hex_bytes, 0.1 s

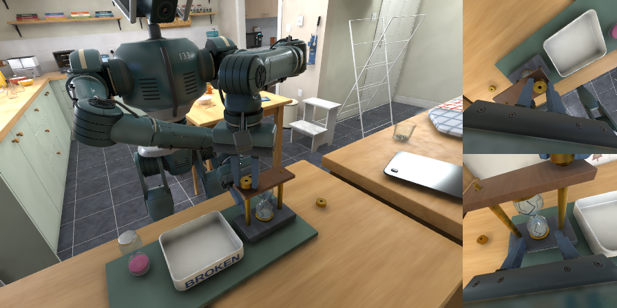R 37 391 431, 43 54 -72, -86 0 -51, 60. L 12 278 380, 0 100 0, -96 0 29, 26. Base. Camera 437, -3 49 87, 100 7 0

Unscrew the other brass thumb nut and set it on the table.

80080080080080080074E800800800801800790CDA800800800
